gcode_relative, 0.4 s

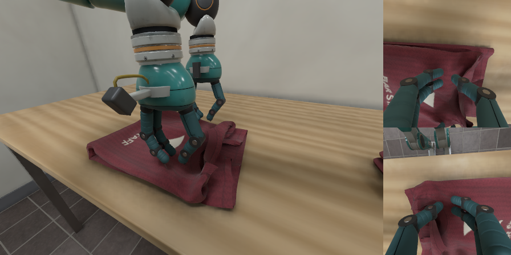R 347 150 60, 1 -8 -100, 0 100 -8, 14, tips 0 -16 145, 12 15 147, -12 15 147. L 516 161 68, -1 -8 -100, 0 -100 8, 14, tips 0 16 146, 12 -15 146, -12 -15 146. Base. Head 26 29. Camera 187 40 217, 79 38 -48, 43 -90 0

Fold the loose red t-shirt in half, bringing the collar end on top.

T1 G91 G1 X0.9 Y0.4 Z-21.1 A0.0 B0.0 C0.0 S14.2
T2 G91 G1 X-1.6 Y2.4 Z-23.2 A0.0 B0.0 C0.0 S14.4
